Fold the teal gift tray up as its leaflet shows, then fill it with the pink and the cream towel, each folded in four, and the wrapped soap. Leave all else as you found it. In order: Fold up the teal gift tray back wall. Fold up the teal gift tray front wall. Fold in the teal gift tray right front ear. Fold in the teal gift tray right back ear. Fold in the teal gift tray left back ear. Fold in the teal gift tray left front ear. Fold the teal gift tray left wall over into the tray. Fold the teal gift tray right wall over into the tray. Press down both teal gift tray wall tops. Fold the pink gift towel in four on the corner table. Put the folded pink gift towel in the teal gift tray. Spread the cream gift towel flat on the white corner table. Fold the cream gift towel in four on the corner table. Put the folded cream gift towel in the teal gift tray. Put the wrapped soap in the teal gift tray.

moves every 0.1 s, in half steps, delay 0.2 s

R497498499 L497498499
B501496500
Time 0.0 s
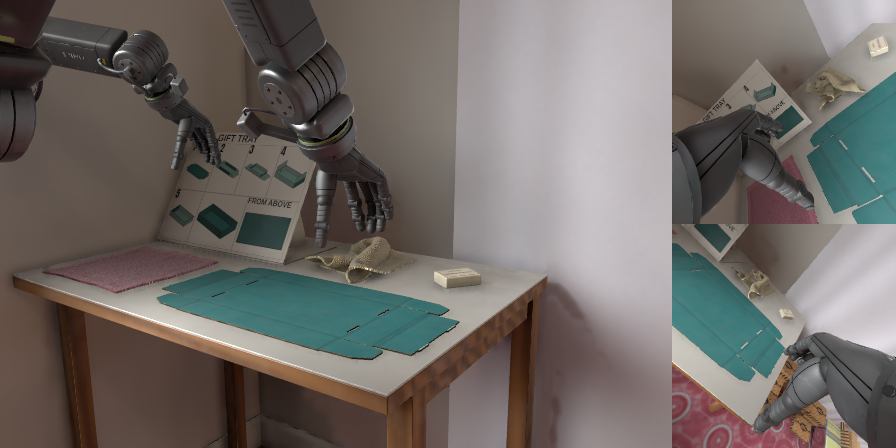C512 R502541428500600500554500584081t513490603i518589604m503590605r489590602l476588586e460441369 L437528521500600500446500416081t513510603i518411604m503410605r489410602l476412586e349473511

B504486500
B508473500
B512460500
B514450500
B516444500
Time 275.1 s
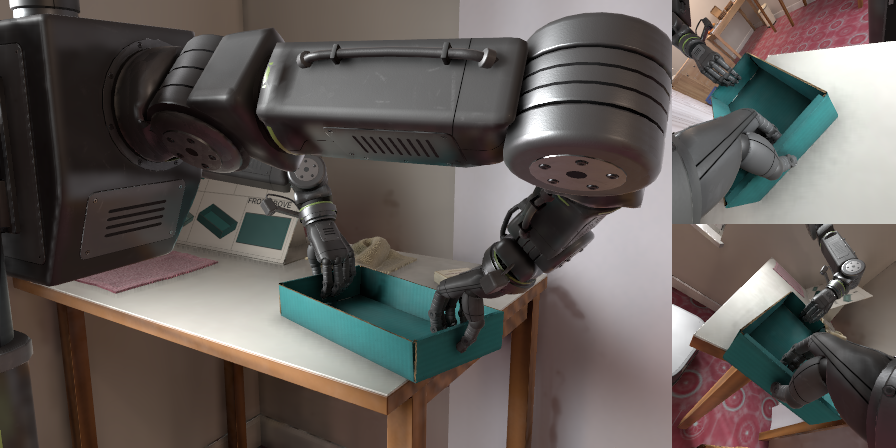C512 R537578433492599511439486578020t513528603i517560605m503560605r489559603l477556592e540504349 L493581494493599512452486587003t514469603i515453603m502454602r490455601l477450591e415520512

Rt501507498i500490498
Rt501507498m500495499l500499500
Rt501509498i500490498l500499500
Rt501510497i500490498m500495499r500497499
Rt501511496i499489497l500498500
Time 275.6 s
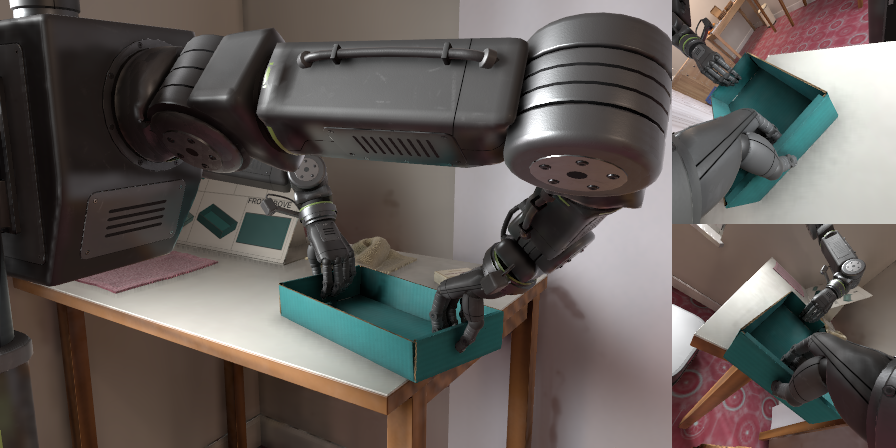C512 R537579433492599511439486578015t513530603i518557605m503558605r489557602l477555592e540504349 L493581494493599512452486587003t514469604i515453603m502454602r490455601l477450591e415520512

Rt501513495i499488496m501494498
Rt501514495i499487496m501493498
R499498498503500501500t501515494i500487496r501498500
R501498497506500504500t501516493i500486496
R500498496510500507500t502518493m500493498r500497500l500498500
R500498496510500509500t502518492i499485495r500497499
R500498496511502510500t502520491i499484495m500492497r500496499l501498499
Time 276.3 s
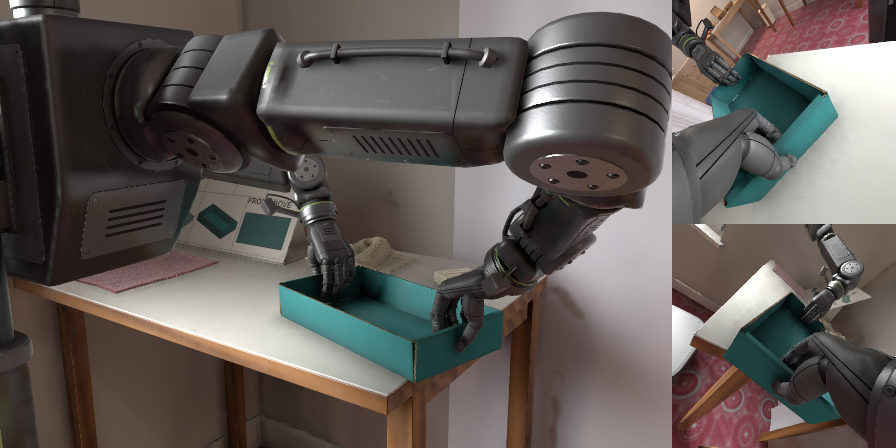C512 R537578433491599512439485578013t513531603i518556606m504557605r490557602l477554592e540504349 L493581494493599512452486587003t514469603i515453603m502454602r490455601l477450591e415520512

R501498497513502510500t502521491i499483495m500491497l501497499
R501496497513502510500t502522490i499482494
R503496497513500510500
R503496497513500510500t503524488i499482493l501498500
R501496497513500510500i500481493m501490496r501495499
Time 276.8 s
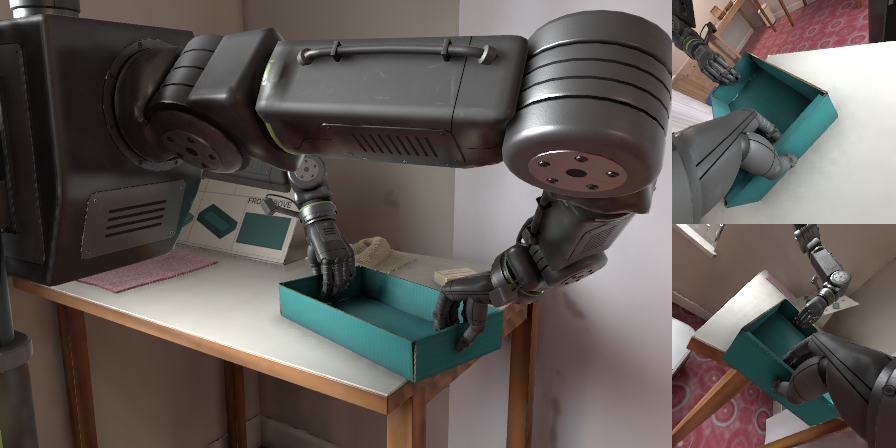C512 R537578433484597520441475576012t513531603i517556606m503556606r489556602l477554592e540504348 L493581494493599512452486587003t514469603i515453603m502454602r490455601l477450591e415520512

R501496497512502508500t503525487l501496499
Rt503525487i499480492
Rt503526486i498479491m500489495r500494498l500496499
Rt503527485
Lt502471485i502519490r500501500
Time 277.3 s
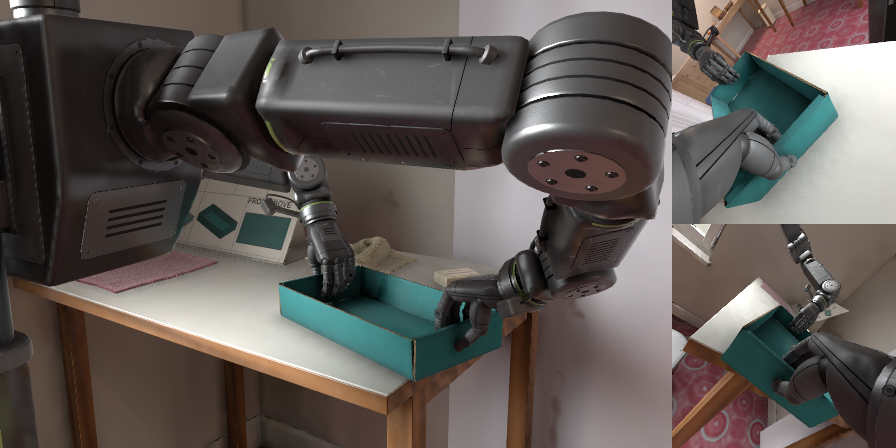C512 R537578433480594526442467574012t513532602i517556606m504556606r490556603l477555592e540504348 L493581494493599512452486587003t514469604i515453603m502454602r490455601l477450591e415520512

Rt504529484i499477491m500488495l501496499
hold
Rt505530482i502476490r501493498 Li502519490r499499500
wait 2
Rt505531481 Lt502470484i501520489m502509495r501503499l500501500
R501498502500502500500t506532480i504475489m501487494 Lt502469483r501504499
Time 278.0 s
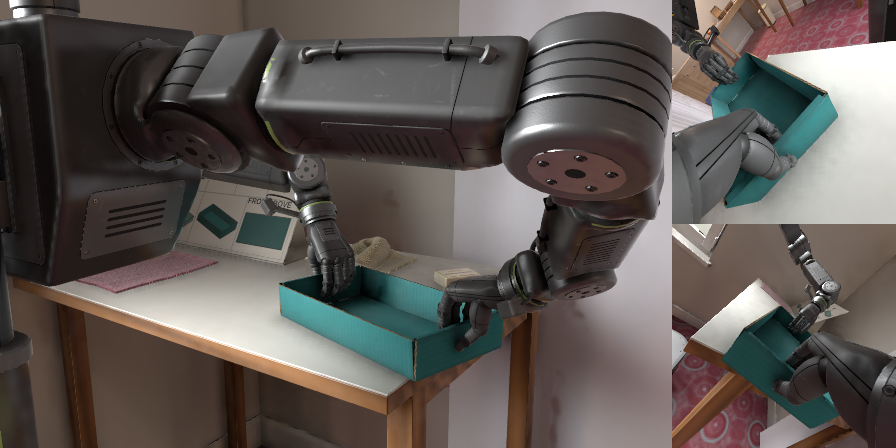C512 R537578432479594526442467574011t512532603i512555605m502556606r490556603l476555592e540504348 L493581494493599512452486587003t514469604i516453603m502454602r489454601l477450591e415520512

R501498502497502497500 Li501521488
R499498503496502495500t504530483i502477491m501488495r500494498 Lt502469483m501508496r500501500
R497498503493502494500t502523489i499482493m501491496r500495499l500497499 Lr500499500l500501500
R495498504492502492500t500515494i499488496m501494498r500497499l500498500
R495498504492502492500t500506498i499496499m500498499r500499500l500499500 Lm499507497
R493498505492502492500t500501499i501501500m499501500r500501500l500501500 Lr500503499l500501500
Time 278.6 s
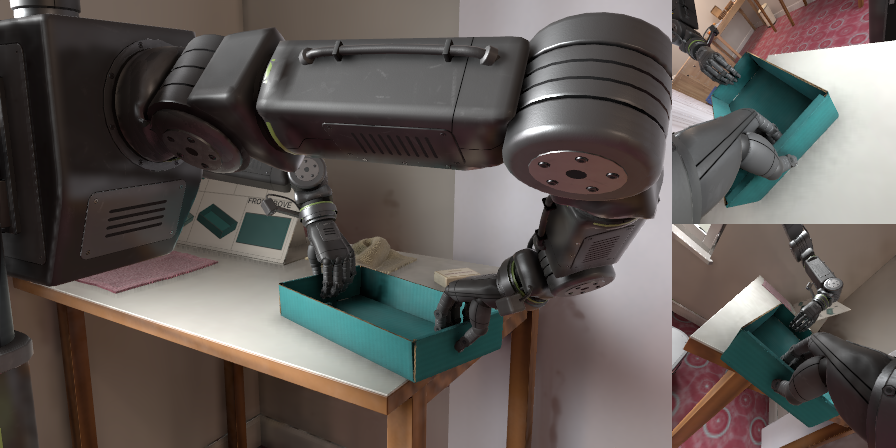C512 R537578433481595524441470575011t514532603i519555606m503556606r490556602l478555592e540504348 L493581494493599512452486587003t514469604i516453603m505453602r490455602l477451591e415520512

R493500505490502493500t500500499i500502500m499502500r500502500l500502500
R494502507490500491500t500502499i500501500m500501500 Lt503469483m501509496
R492504508484500489500t500502499i500501500m500501500r500501500l500502500 Lm501509495r501500500l500501500
R492508508480500485500t500499500i500504500m500504500r500504500l500505500
R491510509476500480500t500493500i500505499m500506499r500506500l500506500 Lm500507496
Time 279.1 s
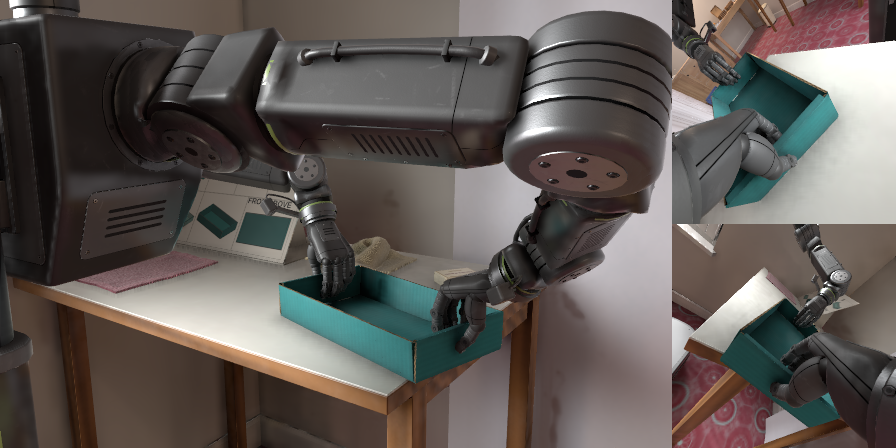C512 R537578433486597518441477577018t513527603i518558606m503558606r490557603l478556592e540504348 L493581494493599512452486587003t514469604i516453603m504454603r489455601l477453591e415520512

R491514509473500479500t500493500i500503499r500503500l499504500 Lr500502499l500499500
R492514508473500479500t500491501i500502500m501503500r500501500l499503500
R493514505476500480500t499496501m501501500r500499500
R495510504482500484500i499500500m500499500l500501500
R497508503488500488500t500501500i499498499r500498499
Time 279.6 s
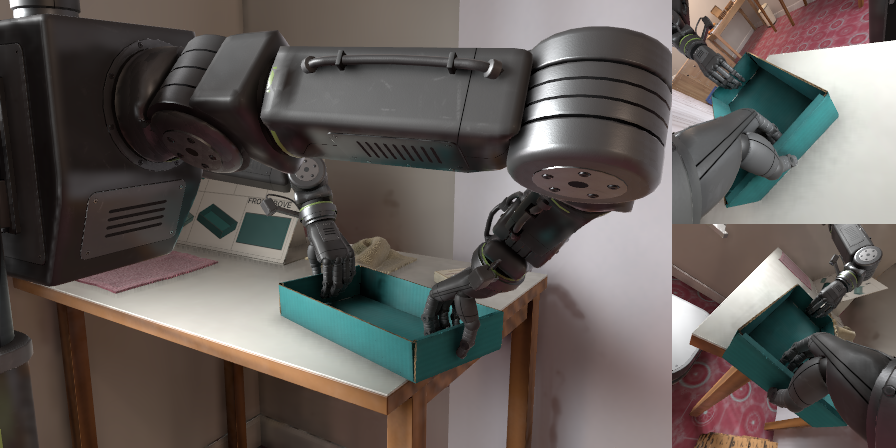C512 R536581434498600502439497579032t513519604i518564605m503564605r490562603l477562592e541506351 L493581494493599512452486587003t514469604i516453603m505453603r490455601l477453591e415520512

hold
R498502501497500497500i500498500m500499500
hold
R499500498t500502500i500501500m500497500r500501500l500497500
Rt500504500i500502500m500495500l500495500
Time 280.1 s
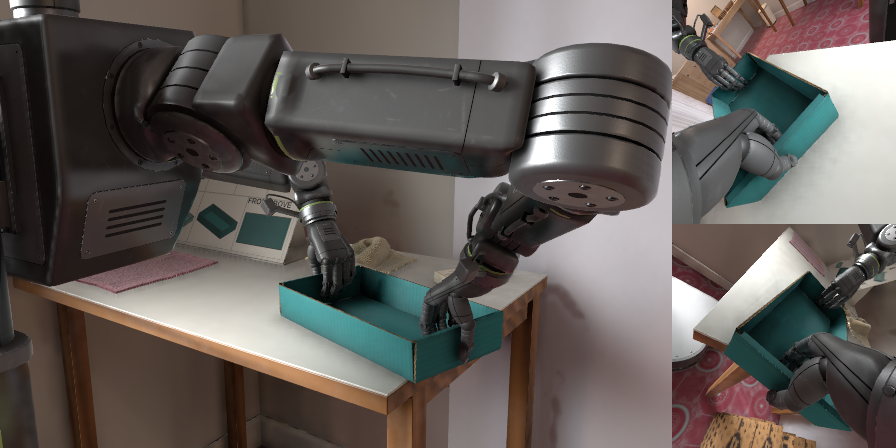C512 R536582435505600494439508579033t513518604i517563605m503564605r490561602l477563592e542508353 L493581494493599512452486587003t514469604i516453603m505453603r490455601l477452591e415520512

Rm500501500l500495500
Rt500504500m500501500l500495500
Rt500503500l500495500
Rt500503500l500495500
Rt500506499i500496500m500498500l500505500
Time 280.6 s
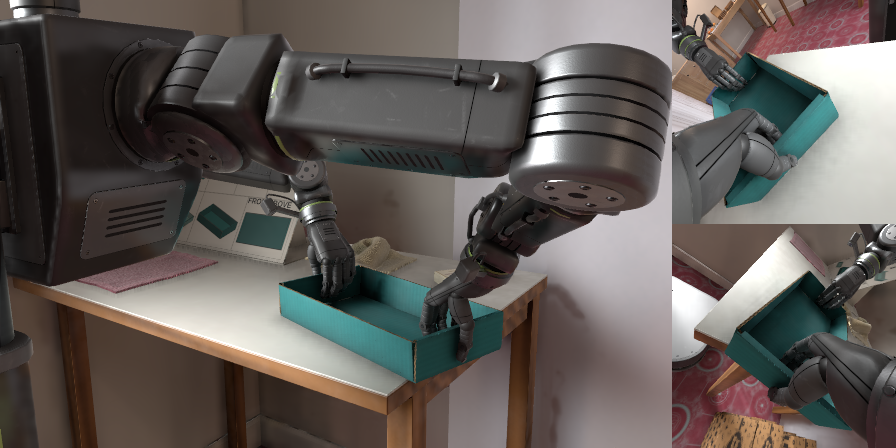C512 R536582435505600493439509579030t513522604i517565605m503564605r490562602l477556592e542508353 L493581494493599512452486587003t514469604i516453603m505453603r490455601l477452591e415520512

Rt502522492i500488498m500493498r500497500
Rt504535482i500480495m501488497r500496499
Rt505537479i499480494m501488496r500495499
Rt505536479i499481494m500488496r500495499l500498500
Ri499480494
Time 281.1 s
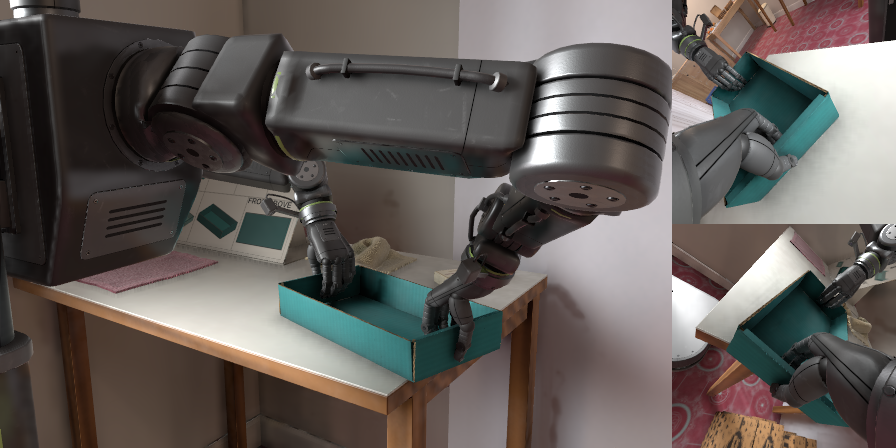C512 R536582434505600493439509579020t513527603i518559604m503560604r490560601l477560592e542508353 L493581494493599512452486587003t514469604i516453603m505454602r490455601l477452591e415520512

R496500502 Lm499508496r500501500l500501500
R498500501i500481494l500498500
Rl500498500
Lm500509495r500499500
R499498498503500501500
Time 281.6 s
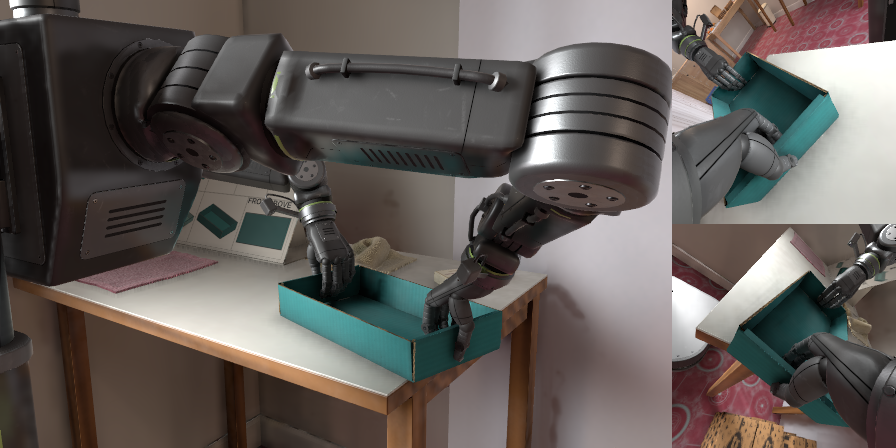C512 R536582434505600494439508579019t513528603i517559605m503560604r489558601l477557592e542508353 L493581494493599512452486587003t514469604i516453603m503454602r490455602l477453591e415520512

R499498498506500504500
R500498496510500507500l500501500 Li501520489m502510494r500503499l500499500
R500498496510502509500
R502498495511502510500 Lm501509495
R502498495513500510500 Lt503468482m499507497r500499500
R501498497513500510500t505532481i499480493r501495499l500499500
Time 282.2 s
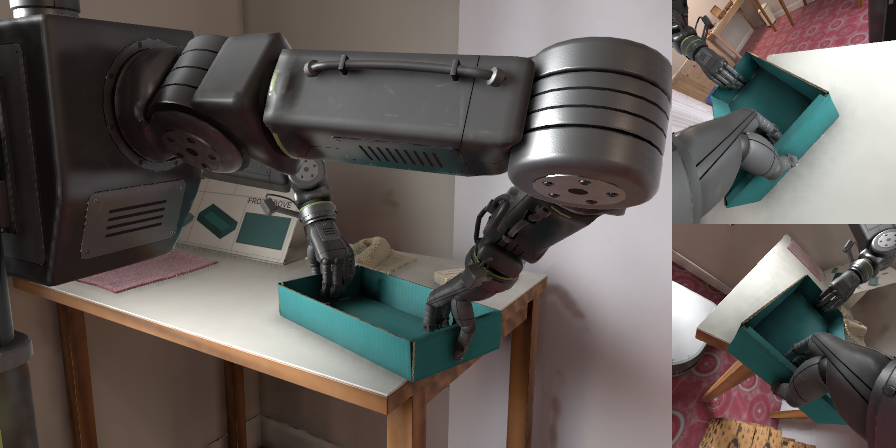C512 R536582434502600498438503579018t513529603i517559605m503560604r489559601l477557592e542507352 L493581494493599512452486587003t515469604i516453603m505454602r490456601l477453591e415520512

R501498497513500510500
R501496497513502510500t504529483r500495499 Lm500508496r500503499l500501500
R501496497514500511500
R501496497513500510500t504526485r500495499l500501500
R500498500512500508500t505527484i501482493m501490497r501495499l500498500 Lr500499500l500499500
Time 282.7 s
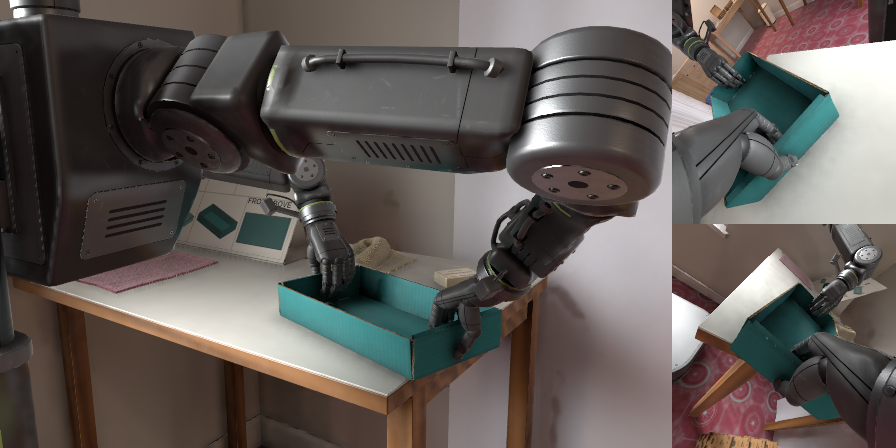C512 R537582433496600505439493579010t513534601i516556604m503557604r490557601l477557592e541506350 L493581494493599512452486587003t515469604i516453603m504454602r490455601l477452591e415520512

R498498501t505526485r500497500
Rr500496499
R498498501503500501500t504526485i498483493m500491497l500498499 Lr501502499l500501500
Rr500495499l500497499
R496498502501500502500i498482492l500498500
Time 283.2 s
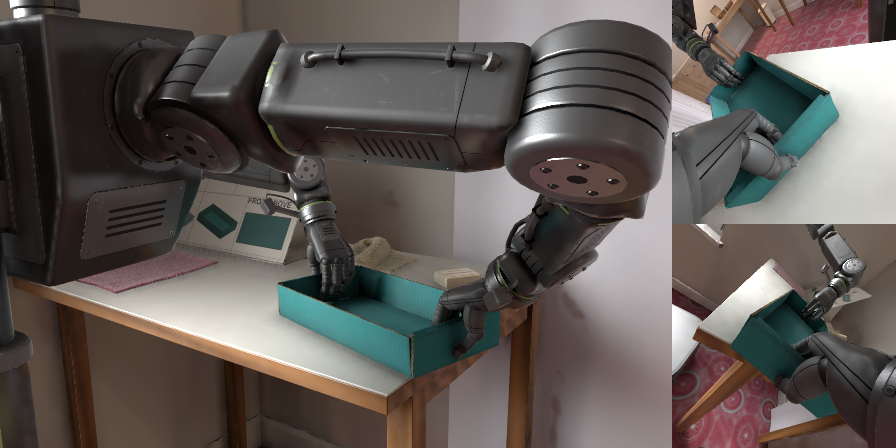C512 R537582433490599513439484578003t514537601i519553604m504553604r490554602l478556592e540505349 L493581494493599512452486587003t515470604i516454603m505454602r489455601l477452591e414520512

hold
Rr501494498 Ll500499500
hold
hold
L497500499
Rt503525485m501491496l501497499 L497496499
